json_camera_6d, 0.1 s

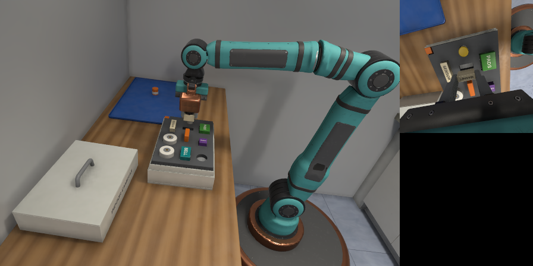R -39 -71 933, -11 83 55, 99 11 3, 39. Base. Camera 1442, 12 -82 -55
{"arm": {"position": [-0.039, -0.071, 0.933], "rotation": [0.036, -0.553, 0.833, 0.993, 0.114, 0.033], "gripper": 0.039}, "base": [0.000, 0.000, 0.000]}

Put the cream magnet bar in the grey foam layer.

{"arm": {"position": [-0.039, -0.061, 0.940], "rotation": [0.036, -0.553, 0.832, 0.993, 0.115, 0.034], "gripper": 0.033}, "base": [0.000, 0.000, 0.000]}
